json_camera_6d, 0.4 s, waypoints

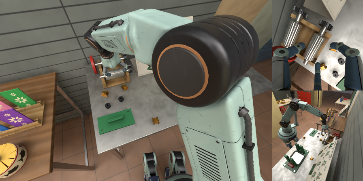R -113 -124 638, 6 24 97, 30 92 -24, 79, tips 0 -47 147, 41 24 147, -41 24 147. Base. Camera 593, 0 -57 -82
{"arm": {"position": [-0.113, -0.124, 0.638], "rotation": [0.953, -0.302, 0.018, 0.298, 0.923, -0.243], "gripper": 0.079, "thumb": [0.000, -0.047, 0.147], "index": [0.041, 0.024, 0.147], "middle": [-0.041, 0.024, 0.147]}, "base": [0.000, 0.000, 0.000]}

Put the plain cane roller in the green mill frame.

{"arm": {"position": [-0.122, -0.108, 0.657], "rotation": [0.953, -0.302, 0.022, 0.298, 0.924, -0.239], "gripper": 0.079, "thumb": [0.000, -0.048, 0.147], "index": [0.042, 0.024, 0.147], "middle": [-0.042, 0.024, 0.147]}, "base": [0.000, 0.000, 0.000]}
